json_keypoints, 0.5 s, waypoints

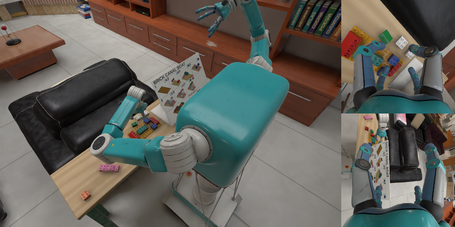R 356 -307 504, 48 69 -54, 82 -58 -1, 126, tips 0 -73 123, 72 0 123, 0 72 123, -72 0 123. L 488 92 94, 29 -13 -95, 95 -5 30, 62, tips 0 38 123, 43 0 123, 0 -37 123, -45 0 123. Base. Camera -119 489 858, 45 -50 -74, -76 -65 -2
{"right": {"points": [298.4, -389.2, 569.2, 296.5, -264.6, 504.4, 415.9, -348.9, 503.6], "thumb": [0.0, -72.6, 123.2], "index": [72.4, 0.0, 123.3], "middle": [0.0, 72.4, 123.3], "ring": [-72.4, 0.0, 123.3]}, "left": {"points": [452.7, 108.0, 207.6, 526.8, 89.9, 106.4, 449.0, 93.9, 81.7], "thumb": [0.0, 37.6, 123.0], "index": [43.3, 0.0, 123.1], "middle": [0.0, -37.5, 123.1], "ring": [-44.5, 0.0, 123.0]}, "base": [0.0, 0.0, 0.000]}

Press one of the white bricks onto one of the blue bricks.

{"right": {"points": [297.9, -389.2, 569.3, 296.1, -264.6, 504.5, 415.4, -348.8, 503.7], "ring": [-72.3, 0.0, 123.3]}, "left": {"points": [463.8, 105.0, 190.8, 542.5, 86.5, 93.1, 466.1, 90.1, 65.0], "thumb": [0.0, 37.1, 122.6], "index": [37.4, 0.0, 123.1], "middle": [0.0, -37.2, 122.8], "ring": [-37.5, 0.0, 123.0]}}
